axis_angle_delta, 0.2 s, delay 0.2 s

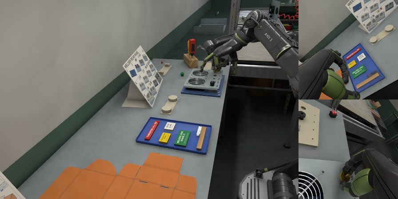R 493 -413 71, -3 -1 -100, -50 -86 2, 20, tips 16 28 125, 24 64 126, 7 63 126, -10 43 56, -22 42 51. L 404 265 329, -1 -1 -100, -100 1 1, 61, tips 14 -6 125, 19 -31 88, 4 -132 119, -9 -33 68, -19 -34 62. Base. Camera 339 1193 690, 35 -81 -47, -93 -36 -7

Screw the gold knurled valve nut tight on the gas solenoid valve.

right position: -0.1 0.0 0.0; rotation: -0.01 0.01 1.00 0.5; gripper: 3.1; thumb: 0.0 -0.4 0.0; index: 0.0 0.5 0.0; middle: 0.0 0.7 0.0; ring: 0.0 0.0 0.0; little: 0.1 -0.1 0.1
left position: 0.0 0.0 0.0; gripper: 6.1; thumb: 0.0 0.0 0.0; index: 0.0 0.0 0.0; ring: 0.0 0.0 -0.1; little: 0.1 0.0 0.0
base: 0.0 0.0 0.0
